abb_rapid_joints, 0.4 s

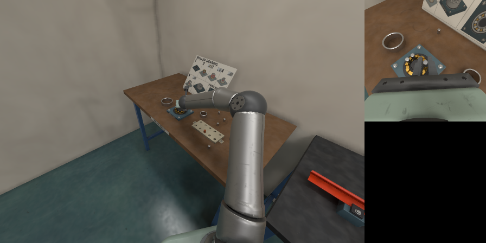R joints 28 47 44 88 -105 30 -91, 795 -20 72, 79 -13 -59, -16 -99 0, 13. Torso joints 431. Base. Head -10 40. Camera 16 135 592, 75 -13 -64, -18 -98 0
MoveAbsJ [27.6,46.9,43.9,88.3,-105.0,29.7,-91.2], vmax, fine, tool0;
g_MoveTo 12.6;
Set_torso [431.0];
Set_base [0.0,0.0,0.0];
Set_head [-10.1,40.1];

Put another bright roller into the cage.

MoveAbsJ [27.2,47.6,43.5,87.9,-106.0,29.7,-90.5], vmax, fine, tool0;
g_MoveTo 0.0;
